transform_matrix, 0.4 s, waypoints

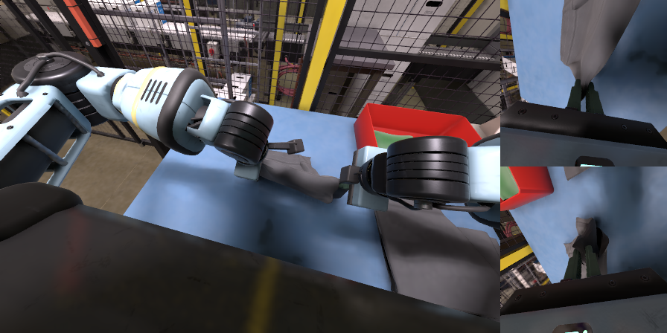R 442 -158 147, 45 1 -89, -89 -1 -45, 10. L 448 69 147, 45 -1 -89, -89 0 -45, 10. Base. Head 14 54. Camera 183 18 503, 56 14 -81, 25 -97 0
right matrix: 0.014 -0.890 0.455 0.442 -1.000 -0.011 0.009 -0.158 -0.002 -0.455 -0.891 0.147; gripper: 0.010
left matrix: -0.001 -0.893 0.450 0.448 -1.000 -0.003 -0.008 0.069 0.009 -0.450 -0.893 0.147; gripper: 0.010
base: 0.000 0.000 0.000
head: 0.251 0.951

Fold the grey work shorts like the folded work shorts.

right matrix: 0.009 -0.914 0.406 0.462 -1.000 -0.009 0.002 -0.158 0.002 -0.406 -0.914 0.187; gripper: 0.005
left matrix: -0.002 -0.915 0.404 0.467 -1.000 -0.002 -0.009 0.069 0.009 -0.404 -0.915 0.186; gripper: 0.005
